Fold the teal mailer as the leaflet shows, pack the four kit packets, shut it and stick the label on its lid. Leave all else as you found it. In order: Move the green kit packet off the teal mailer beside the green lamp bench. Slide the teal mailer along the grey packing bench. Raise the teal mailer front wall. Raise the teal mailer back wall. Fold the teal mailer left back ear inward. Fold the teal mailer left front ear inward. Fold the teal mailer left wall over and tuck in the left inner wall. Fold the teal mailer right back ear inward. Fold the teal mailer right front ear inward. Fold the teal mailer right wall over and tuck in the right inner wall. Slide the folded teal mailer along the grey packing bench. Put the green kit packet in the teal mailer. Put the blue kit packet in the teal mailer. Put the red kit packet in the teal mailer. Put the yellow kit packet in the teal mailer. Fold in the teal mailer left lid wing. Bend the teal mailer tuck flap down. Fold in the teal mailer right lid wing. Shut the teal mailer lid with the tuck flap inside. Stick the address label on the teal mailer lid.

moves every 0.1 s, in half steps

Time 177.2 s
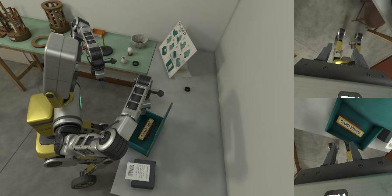C552 R504679368500600500529500404039e480629301 L443679413500600500530500404063e408626476

hold
hold
hold
R500496500 L500496500
R500482500e499482498 L500482500e500482500
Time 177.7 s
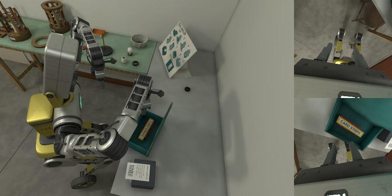C552 R504679368500600500529500404039e480629300 L443678413500600500530500404063e408626476

R500466500e499464498 L500466500e500464500
R500458500e500456500 L500458500e500456500
R500460500e500458500 L500458500e500458500
R500466500e502464499 L500466500e501462502
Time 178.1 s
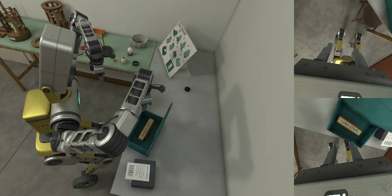C552 R504669368500600500530500404039e479621301 L443669413500600500530500404063e408617476

R500482500e502480499 L500482500e501478502
R500496500
L500500500
hold
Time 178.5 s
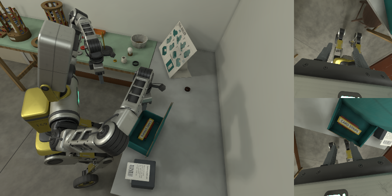C552 R504668368500600500530500404039e480618300 L443668413500600500530500404063e409614476

hold
hold
B500500498
B500500493
B500500487
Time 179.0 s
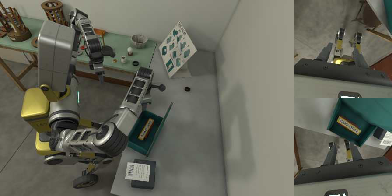C552 R504668367500600500529500404039e479618300 L444668412500600500529500404063e409614476

B500500480
B500500474
R499500498 B500500468
B501500463
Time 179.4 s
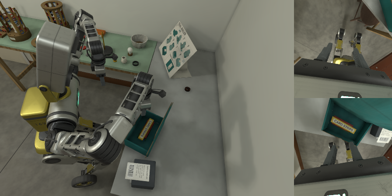C552 R504668359500600500521500402039e474618293 L447668408500600500521500402063e418614474

B501500457
R502500499 L502500499 B500500451
B500500446
B501500442
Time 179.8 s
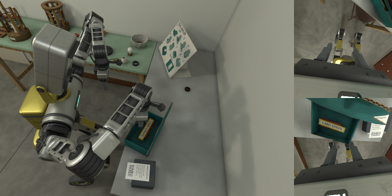C552 R502668342500600500507500400039e462618282 L453668400500600500507500400063e434614469

R500500500500502500500 B501500438
B501500434
B500500430
B500500426
